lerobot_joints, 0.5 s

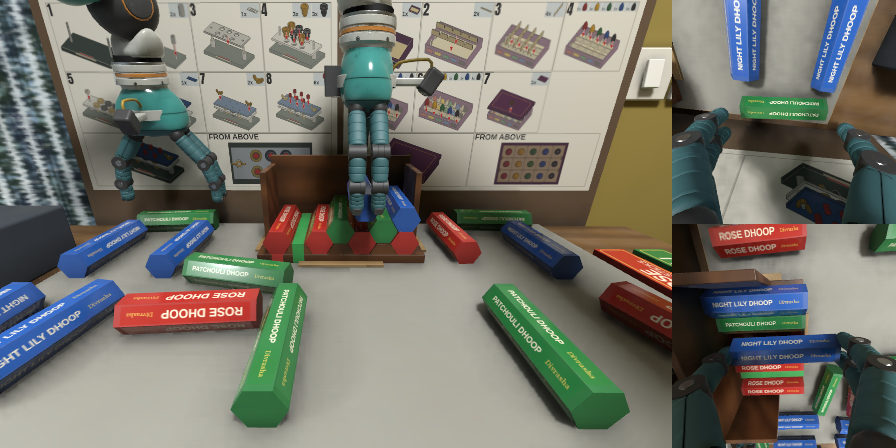R joints 129 37 -108 76 -63 69 57, 561 -33 106, 1 0 -100, -100 0 -1, 110, tips 0 -63 146, 12 64 147, -12 64 148. L joints 124 56 -119 72 -65 58 128, 644 253 77, 15 2 -99, -8 100 1, 120, tips 0 69 146, 12 -68 147, -12 -68 147. Torso joints 420. Base. Head 0 21. Camera 194 0 192, 94 0 -35, 0 -100 0
{"right_j1.pos": 128.6, "right_j2.pos": 36.8, "right_j3.pos": -107.8, "right_j4.pos": 76.0, "right_j5.pos": -62.7, "right_j6.pos": 69.4, "right_j7.pos": 57.3, "right_grip.pos": 87, "right_thumb_x.pos": 0.0, "right_thumb_y.pos": -62.8, "right_thumb_z.pos": 145.9, "right_index_x.pos": 11.5, "right_index_y.pos": 63.9, "right_index_z.pos": 147.2, "right_middle_x.pos": -11.5, "right_middle_y.pos": 63.9, "right_middle_z.pos": 147.5, "left_j1.pos": 124.0, "left_j2.pos": 55.6, "left_j3.pos": -119.1, "left_j4.pos": 72.4, "left_j5.pos": -65.2, "left_j6.pos": 58.1, "left_j7.pos": 127.6, "left_grip.pos": 95, "left_thumb_x.pos": 0.0, "left_thumb_y.pos": 69.0, "left_thumb_z.pos": 145.6, "left_index_x.pos": 11.5, "left_index_y.pos": -68.4, "left_index_z.pos": 146.9, "left_middle_x.pos": -11.5, "left_middle_y.pos": -68.3, "left_middle_z.pos": 146.9, "t1.pos": 420.2, "forward.pos": 0.0, "left.pos": 0.0, "turn_left.pos": 0.0, "pan.pos": 0.1, "tilt.pos": 20.7}

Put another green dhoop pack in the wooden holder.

{"right_j1.pos": 127.7, "right_j2.pos": 36.4, "right_j3.pos": -108.0, "right_j4.pos": 75.6, "right_j5.pos": -63.1, "right_j6.pos": 68.7, "right_j7.pos": 57.2, "right_grip.pos": 75, "right_thumb_x.pos": 0.0, "right_thumb_y.pos": -52.3, "right_thumb_z.pos": 147.3, "right_index_x.pos": 11.5, "right_index_y.pos": 55.3, "right_index_z.pos": 148.9, "right_middle_x.pos": -11.5, "right_middle_y.pos": 55.3, "right_middle_z.pos": 149.3, "left_j1.pos": 123.1, "left_j2.pos": 55.5, "left_j3.pos": -119.7, "left_j4.pos": 73.5, "left_j5.pos": -66.4, "left_j6.pos": 55.9, "left_j7.pos": 129.3, "left_grip.pos": 95, "left_thumb_x.pos": 0.0, "left_thumb_y.pos": 68.3, "left_thumb_z.pos": 145.7, "left_index_x.pos": 11.5, "left_index_y.pos": -67.8, "left_index_z.pos": 147.0, "left_middle_x.pos": -11.5, "left_middle_y.pos": -67.6, "left_middle_z.pos": 147.1, "t1.pos": 420.2, "forward.pos": -0.2, "left.pos": 0.0, "turn_left.pos": 0.0, "pan.pos": 0.0, "tilt.pos": 20.5}
